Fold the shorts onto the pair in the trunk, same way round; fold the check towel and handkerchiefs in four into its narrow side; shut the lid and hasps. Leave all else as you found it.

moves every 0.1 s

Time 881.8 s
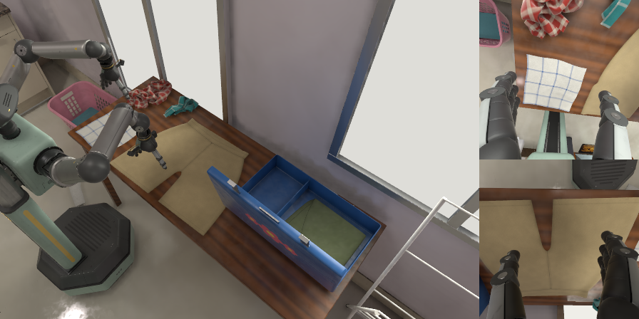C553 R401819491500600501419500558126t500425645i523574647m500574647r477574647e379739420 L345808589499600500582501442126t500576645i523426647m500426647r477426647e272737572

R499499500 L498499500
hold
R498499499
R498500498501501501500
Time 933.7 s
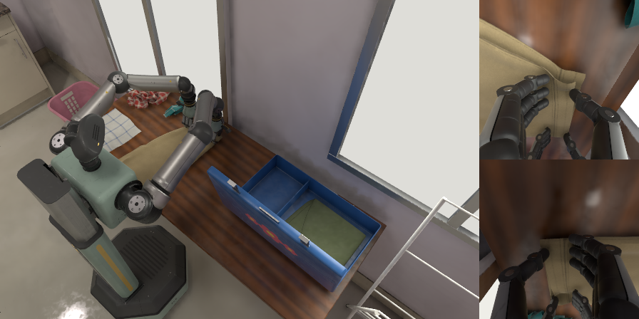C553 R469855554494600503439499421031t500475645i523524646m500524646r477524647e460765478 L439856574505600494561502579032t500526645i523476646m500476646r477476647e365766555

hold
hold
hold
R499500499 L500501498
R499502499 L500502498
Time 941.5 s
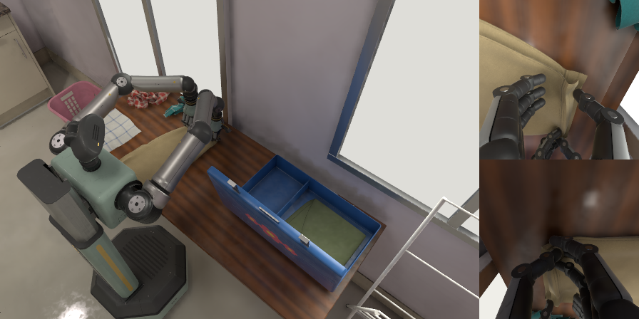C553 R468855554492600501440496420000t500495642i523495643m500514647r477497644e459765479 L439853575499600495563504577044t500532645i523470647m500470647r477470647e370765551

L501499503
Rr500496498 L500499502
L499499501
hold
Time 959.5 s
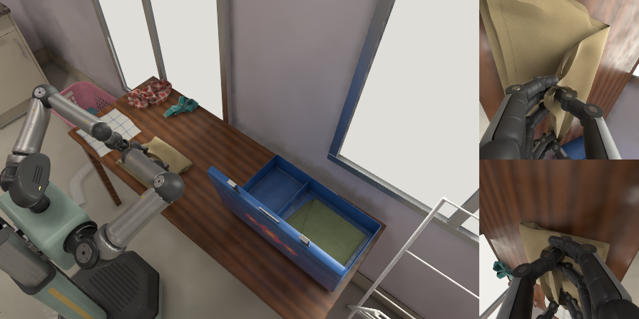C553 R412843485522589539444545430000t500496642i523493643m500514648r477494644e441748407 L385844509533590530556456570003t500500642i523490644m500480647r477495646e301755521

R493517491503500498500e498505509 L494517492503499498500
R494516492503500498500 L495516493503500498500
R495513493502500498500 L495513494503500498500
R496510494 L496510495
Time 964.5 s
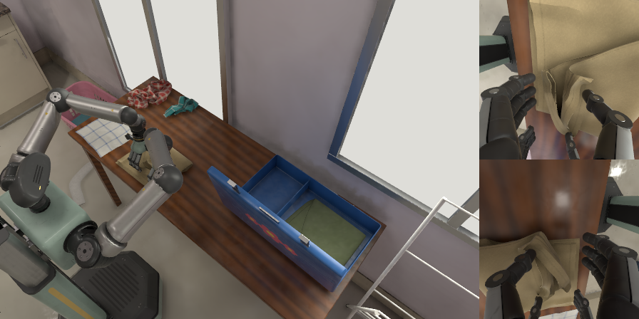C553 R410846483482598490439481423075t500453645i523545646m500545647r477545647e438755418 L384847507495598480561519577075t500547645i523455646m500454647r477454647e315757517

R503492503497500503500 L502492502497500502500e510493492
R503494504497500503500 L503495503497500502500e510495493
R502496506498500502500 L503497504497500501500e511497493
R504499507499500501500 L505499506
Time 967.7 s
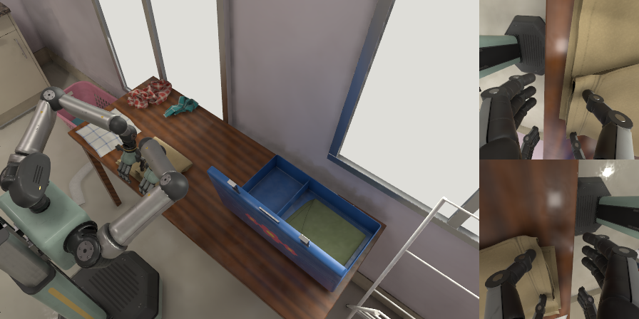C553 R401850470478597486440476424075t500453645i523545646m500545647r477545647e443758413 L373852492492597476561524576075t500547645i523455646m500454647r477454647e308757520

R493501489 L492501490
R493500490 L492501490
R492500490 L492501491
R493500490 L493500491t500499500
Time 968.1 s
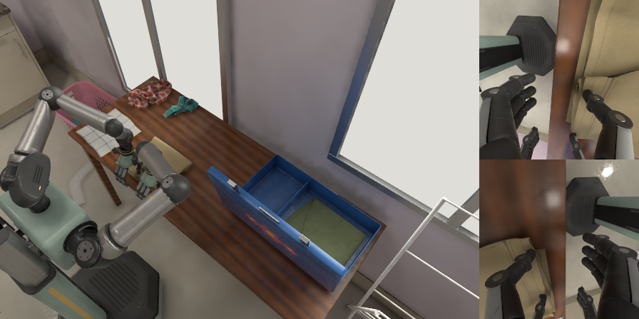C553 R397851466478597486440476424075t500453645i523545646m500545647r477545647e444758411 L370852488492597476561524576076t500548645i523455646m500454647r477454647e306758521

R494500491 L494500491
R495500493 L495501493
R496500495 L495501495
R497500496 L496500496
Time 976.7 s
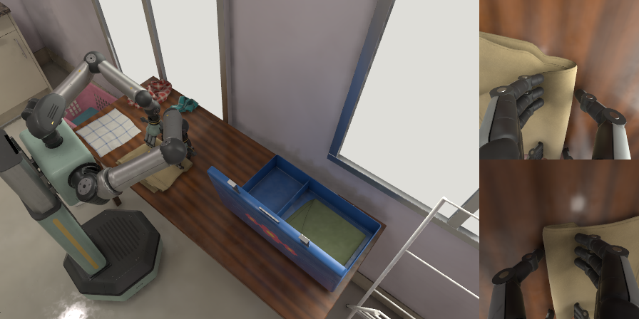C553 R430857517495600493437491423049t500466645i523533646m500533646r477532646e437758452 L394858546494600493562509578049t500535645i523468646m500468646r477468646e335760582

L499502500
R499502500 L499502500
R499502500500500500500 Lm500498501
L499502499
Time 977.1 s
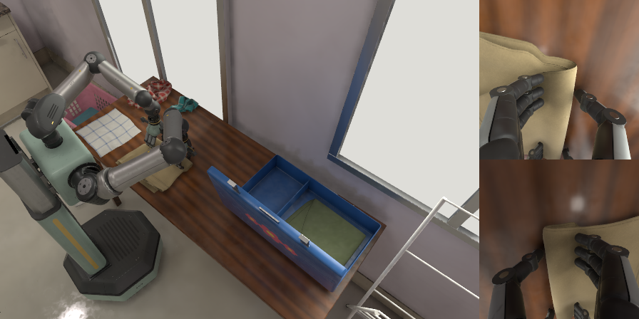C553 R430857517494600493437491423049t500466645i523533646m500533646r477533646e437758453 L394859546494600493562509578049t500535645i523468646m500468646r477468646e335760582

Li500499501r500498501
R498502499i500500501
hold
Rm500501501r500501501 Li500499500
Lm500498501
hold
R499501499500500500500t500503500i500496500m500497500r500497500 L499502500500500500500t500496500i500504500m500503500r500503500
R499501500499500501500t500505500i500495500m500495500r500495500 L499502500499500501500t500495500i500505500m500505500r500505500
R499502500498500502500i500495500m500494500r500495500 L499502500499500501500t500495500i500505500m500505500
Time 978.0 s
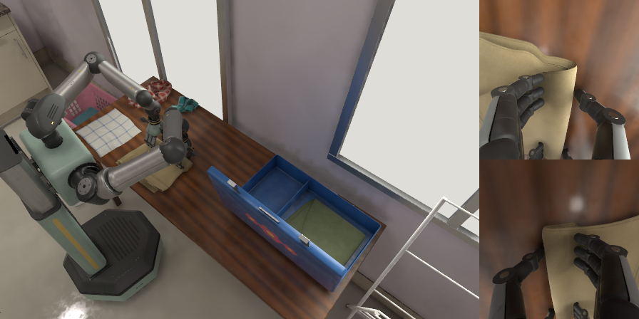C553 R430857517494599492437490423046t500467645i523531647m500531647r477531647e437758453 L394859545493599491562511578046t500533645i523469647m500469647r477469647e335760582

Rt500505500i500495500m500494500r500495500 L499501500499500501500t500495500i500505500m500505500r500505500
Rt500505500i500495500m500494500r500494500 Lt500495500i500505500m500505500r500505500
R499501500499500500500t500505500i500495500m500494500 L499502500t500495500i500505500m500505500r500505500
Rt500505500i500495500m500494500r500494500 L500502501500500501500t500495500i500506500m500505500r500505500
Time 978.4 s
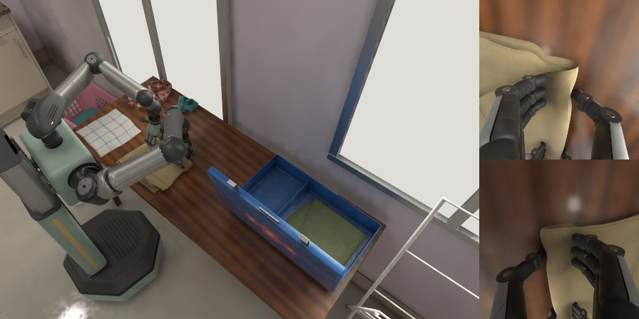C553 R430857516492599490437487423038t500472645i523529647m500527647r477527647e437759455 L394859545492599490562513577039t500528645i523473647m500472647r477472647e335761582

R500502500500500501500t500505500i500495500m500493499r500494500 L500502501499500501500t500495500i500506500m500505500r500505500
R500502500500500501500t500505500i500495500m500493499r500494500 Lt500495500i500506500m500505500r500505500
R500502500499500500500t500505500i500494500m500493499r500494499 L499502501500499500500t500495500i500506500m500506500r500506500
R500502500499500500500t500505500r500493499 Lt500495500i500507500m500506500
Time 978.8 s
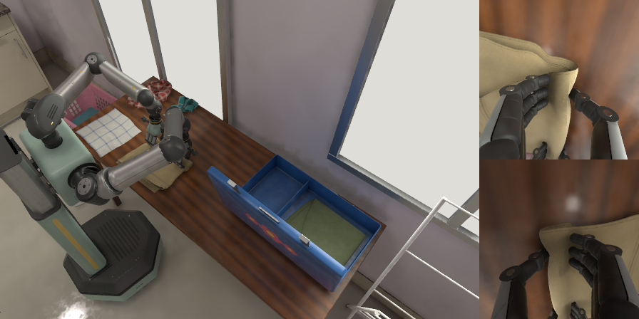C553 R430857516491599488437485424028t500477645i523525647m500522647r477522647e437759456 L394859545491599488562515577030t500524645i523478647m500475647r477475647e336761582

Rt500505500i500494500m500494500 L500502501499500501500t500494500i500507500m500506500r500506500
R500502500500500500500t500506500i500494500m500494500r500494500 L500503501t500494500i500508499m500507500r500506500
R500502500499500501500i500494499m500493499r500494499 Lt500494499i500508498m500507499r500507499
R500502500t500501499i500493499m500492499r500493499 L499502501500500500500t500494499i500508498m500507499r500507499
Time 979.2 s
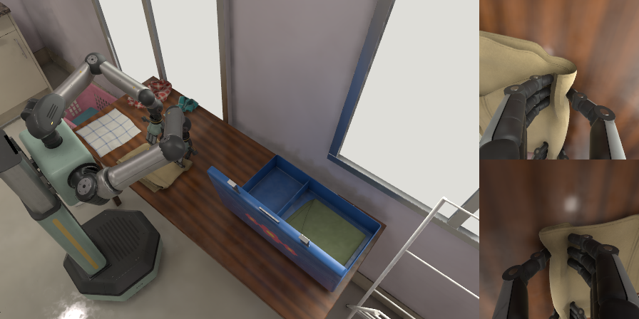C553 R430857516489599487438483424023t500479646i523522647m500520648r477520648e436759457 L394859545490599487562517577023t500520646i523483648m500479648r477478648e336761582

Ri500493499m500492499r500493499 Lt500499499i500508499m500508499r500507499
R500502500500500500500t500500499m500497499r500493499 L499502501500500501500r500507499
Ri500494500 Li500506499m500507499
Ri500494500r500493499 Li500507499m500507499r500506499
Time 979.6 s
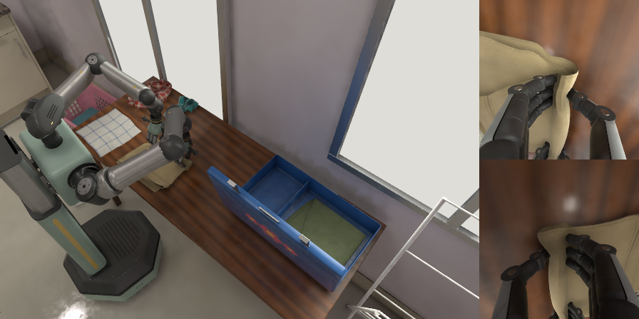C553 R430857517489598487438482424023t500477645i523519647m500518648r477517647e436759457 L394858545489598486561518577019t500520645i523487647m500483647r477483647e336761582

R500501500i500496499r500497499 Li500507499r500506499
Rt500509497i500494498m500494498r500494498 Lt500499500m500506500r500506500
Rt500517494i500490496m500490497r500490496 Li500507499m500501499
R500502500t500522490i500488495m500487495r500487494 Li500507499m500501499r500506500
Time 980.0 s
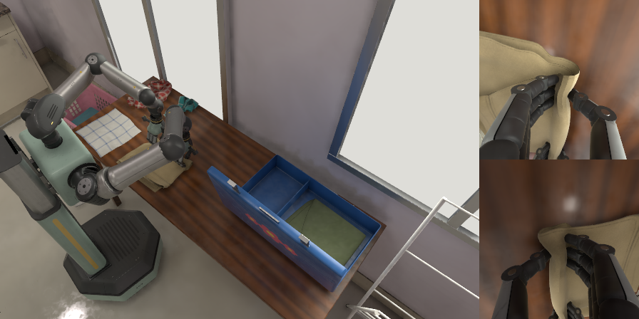C553 R430857517489598487438482424017t500481644i523517647m500516647r477515647e436759457 L394858545489598486561518577018t500522646i523491648m500486648r477485648e336761581

Rt500519492i500489496m500488496r500487495 Li500508499r500507499
Ri500491497m500489496 Lt500495498i500505498m500503499r500504498
Lt500486495i500509496m500508498r500508497
Lt500479491i500512494m500511496r500512495
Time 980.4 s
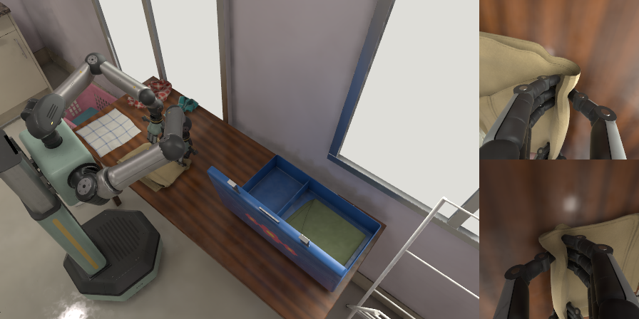C553 R430857517489598487438483424008t500489641i523512645m500515646r477512646e436759457 L394858545489598486562518577016t500520645i523493648m500487646r477487647e336761581

Lt500478491i500513494m500512496r500513495
L499503501
hold
Li500513494
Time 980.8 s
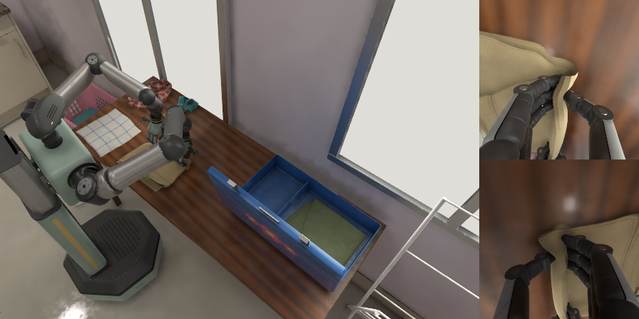C553 R430857517489598487438483424008t500489641i523512645m500515646r477512646e436759457 L394858545489598486562518577007t500513642i523494647m500488646r477490646e336761581

R500501499 L499503501501500499500
R498495498504500496500 L498497499504500496500
R497489496507501493500 L497490497508500494500
R495485495509501493500m500489496 L496485495510500493500
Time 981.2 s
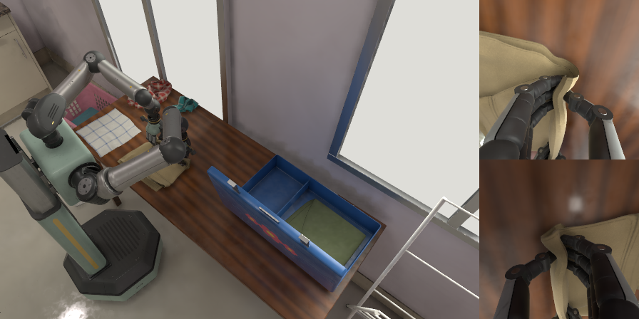C553 R429854516495600493436492423006t500489641i523510645m500513646r477511645e437757452 L394855545495600494563508578006t500512642i523496646m500489646r477492646e335759581

R494484495508500493500i500494498m500489497r500490497 L496484495509500493500m500512496
R496490496505500495500i500494498 L497490497505501495500t500485493r500509496
hold
R500500501t500512495i500494498m500489496 L500500501500500500500m500512495
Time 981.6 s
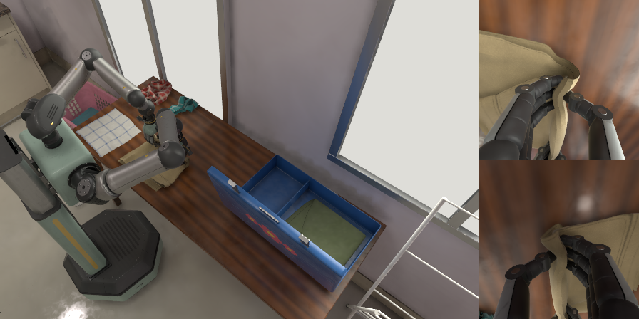C553 R428851515501600500436500423006t500489641i523509645m500513646r477510646e437755446 L393852544501600500563499577006t500512642i523497646m500489647r477493645e333755580

Rr500491496
Rt500513495
Ri500494498m500489496r500490496
R499498499 L498498500
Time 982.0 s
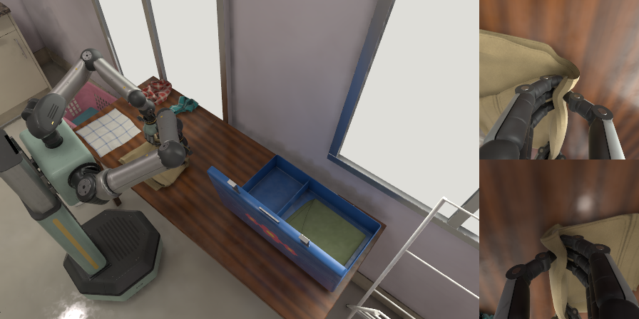C553 R428851515500600500436500423006t500489642i523509645m500513647r477510646e437755446 L393852544500600500563500577006t500512642i523497646m500489647r477493645e333755580

R499496500t500513494m500488495e500496501 L499496500e501497499
R499492500i500493497e500493502 L499493500e501493499
R499489500e500490502 L499489500e501490500
R499485500e500487502 L499486500e501487500
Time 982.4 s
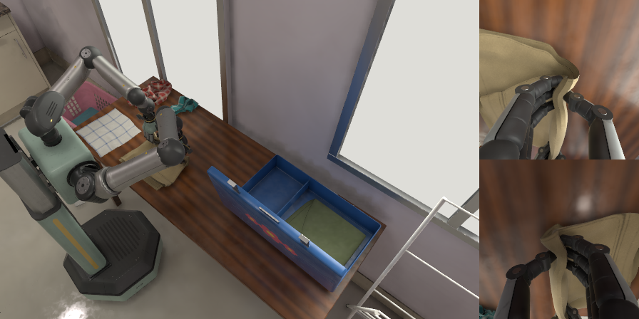C553 R429847515500600500436500423006t500489642i523509645m500513647r477510646e437752446 L393848544500600500563500577006t500512642i523497646m500489647r477493645e333752580

R499482500e500484501 L499482500e501484500
R499479500e500481501 L499479500e501482500
R499476499e500480501 L498477500i500510495e500480500
R499473499e499478500 L498473500e499477499
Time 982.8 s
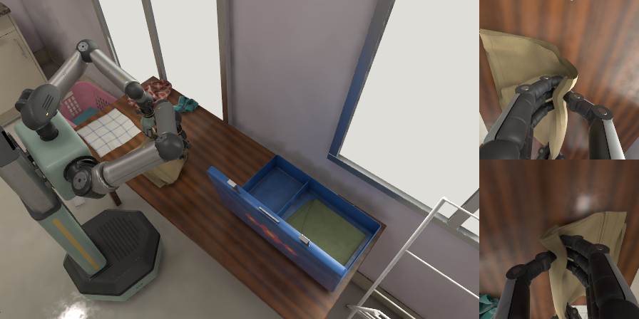C553 R429837515500600500436500423006t500489642i523509645m500513647r477510646e437743446 L393839544500600500563500577006t500512642i523497646m500489647r477493645e333743580

R499476500e499479501 L499476500e500479499
R499480500e500481502 L499480500e501482500
R499481500e501482502 L499481500e502482500
R499480500e501481502 L499480500e501481500
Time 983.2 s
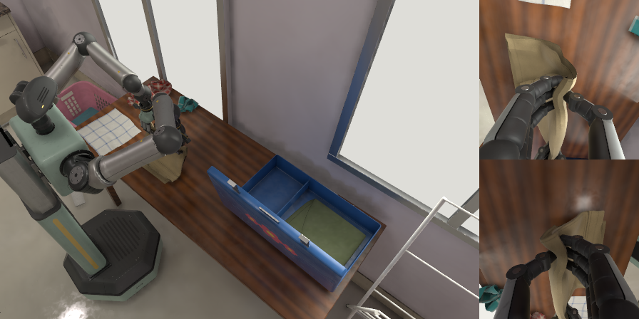C553 R429828515500600500436500423006t500489642i523509645m500513647r477509646e437734446 L393829544500600500563500577006t500512642i523497646m500489647r477493645e333734580

R499478499e500480501 L498479500e501481500
R498478499e500480501 L498479500e501481500
R498477500e500480502 L499477500e501480500
R499479500e500480502 L499479500e501480500
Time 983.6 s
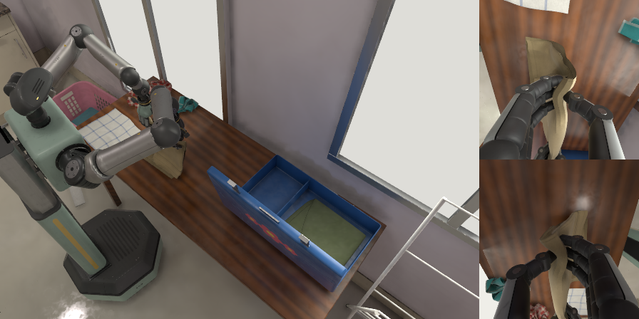C553 R428820515500600500436500423006t500489642i523509645m500513647r477509646e437725445 L393821544500600500563500577006t500512642i523497646m500489647r477493645e333725580

R499479500e500480502 L498479500e501480500
R499477500r500490496e500479501 L498477500e501479500
R499478499e500480502 L499478500e501480500
R499478499e500480501 L499478500e501480499
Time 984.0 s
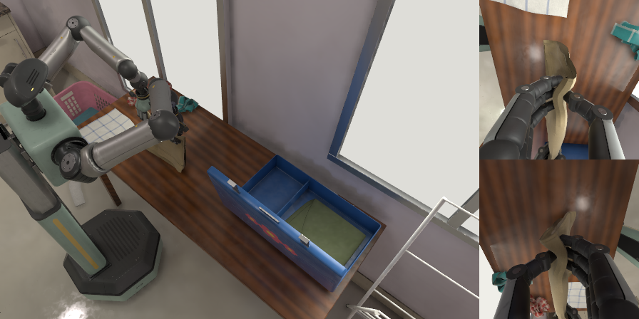C553 R429811515500600500436500423006t500489642i523509645m500513647r477509646e437716445 L393812544500600500563500577006t500512642i523497646m500489647r477493645e333715580

R499478500t500514494e500480502 L498479500e501480499
R499479500e500481502 L498480500e501481500
R498480500e500482502 L498480500e501482500
R499480500r500489496e500482502 L499480500e501482500
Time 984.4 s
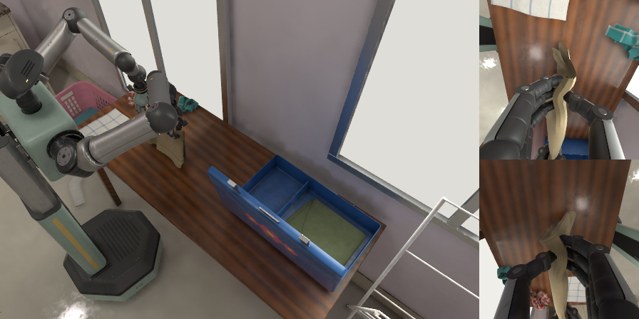C553 R429802515500600500436500423006t500490642i523509645m500513647r477509646e437707445 L393803544500600500563500577006t500513642i523497646m500489647r477493645e333706580

R499480499m500487495e500482502 L499480500e501482500
R499480499e500481502 L498480499e502482500
R498479499i500493497r500489495e500480502 L498479499e501481500
R498477500e500480502 L498477500e501480500
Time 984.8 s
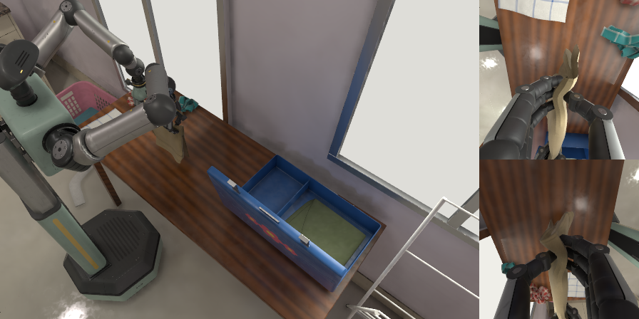C553 R429792515500600500436500423006t500489642i523509645m500513647r477509647e437698445 L393793544500600500563500577006t500513642i523497646m500489647r477493645e333698580

R499478500e500480502 L498478500e501480500
R499478500e500479502 L498478500e501479499
R499478500e500480502 L499478500e501480499
R498479499e500481502 L499479500e501481500
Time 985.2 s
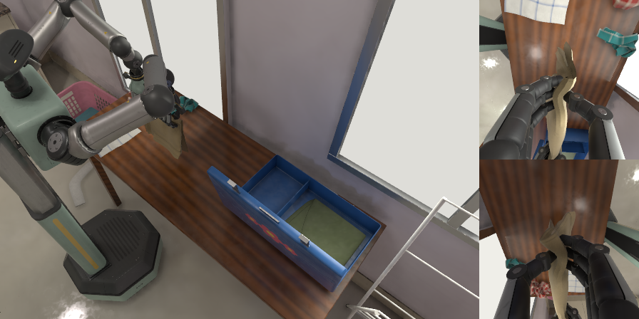C553 R429784515500600500436500423006t500489642i523509645m500513647r477509647e437689445 L393785544500600500563500577006t500513642i523497646m500489647r477493645e333688580

R498478499e500480502 L498479500e501481500
R499478500e500480502 L498478500e501480500
R499478500e500480502 L498478500e501480500
R498479499e500480502 L498479500e501481500
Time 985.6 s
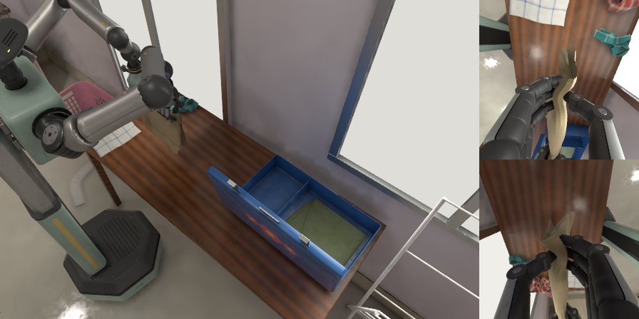C553 R429775515500600500436500423006t500489642i523509645m500513647r477509647e437680445 L393776544500600500563500577006t500513642i523497646m500489647r477493645e333679580

R498479499e500481502 L498479500e501481500
R499478500e500481502 L498478500e501480499
R499480500e500482502 L498480500e502482499
R499483500e501483503 L498483499e503484500
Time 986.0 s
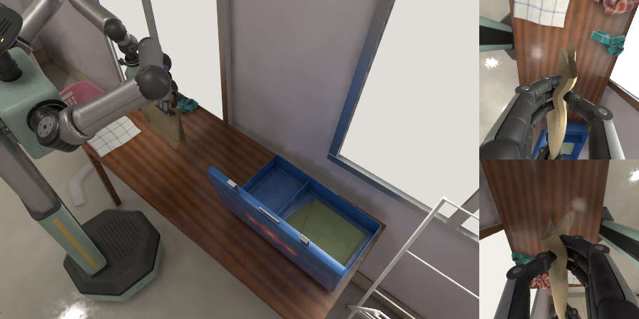C553 R429765515500600500436500423006t500489642i523509645m500513647r477509647e437671445 L393766544500600500563500577006t500513642i523497646m500489647r477493645e333671580

R498487499e501485503 L499487499e503486500
R498490499e501490503 L499491500e502490500
R499494500e501496501 L498494500
R499497500e500499502
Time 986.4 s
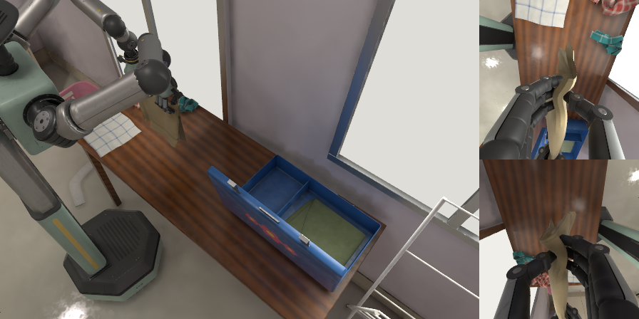C553 R429762515500600500436500423006t500489642i523509645m500513647r477509647e437666446 L393763544500600500563500577006t500513642i523497646m500489647r477493645e333666580

L498498500
hold
hold
hold
